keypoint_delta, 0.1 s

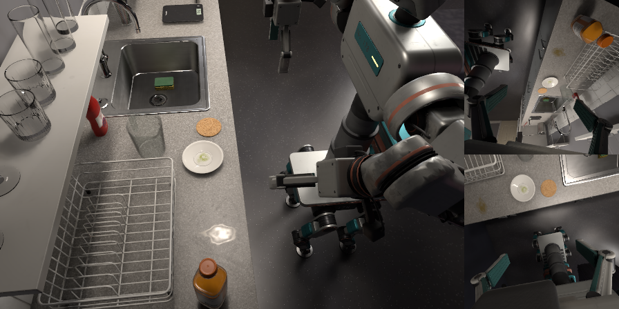R 131 571 790, 0 100 0, -9 0 100, 144. L 154 566 359, -28 83 48, -96 -21 -18, 144. Camera 960, 0 80 60, 100 0 0

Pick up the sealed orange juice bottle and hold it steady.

R500500500500500495500500504 L488529474496435562468520480
